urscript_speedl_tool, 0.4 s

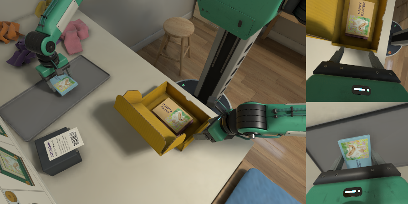R -364 661 531, 0 100 0, -64 0 -77, 82. L 215 612 299, -30 91 29, 72 2 69, 80. Base. Camera 710, 4 83 55, 100 -5 0

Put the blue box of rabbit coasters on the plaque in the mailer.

speedl(in_tool([0.149, -0.160, -0.095, 0.01, -0.01, 0.08]), a=5) # right
rq_move(87) # right
speedl(in_tool([0.001, 0.001, -0.001, 0.00, 0.00, 0.00]), a=5) # left
rq_move(70) # left
set_base([0.000, 0.000, 0.000])
